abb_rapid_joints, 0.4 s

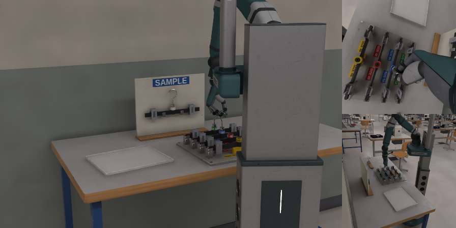R joints -24 45 121 14 -65, 396 124 155, -1 -60 -80, 0 80 -60, 0, tips 14 42 122, 20 49 125, 4 50 123. Torso joints 817. Base. Camera -1447 354 593, 97 1 -23, 0 -100 -1
MoveAbsJ [-24.2,44.9,121.4,14.0,-65.4], vmax, fine, tool0;
g_MoveTo 0.0;
Set_thumb [13.5,41.9,122.4];
Set_index [20.2,48.6,124.6];
Set_middle [4.0,49.6,123.4];
Set_torso [817.4];
Set_base [0.0,0.0,0.0];

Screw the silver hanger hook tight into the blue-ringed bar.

MoveAbsJ [-20.5,45.2,120.3,14.4,-17.0], vmax, fine, tool0;
Set_thumb [17.0,57.7,116.5];
Set_index [19.4,34.9,119.0];
Set_middle [4.9,46.0,122.3];
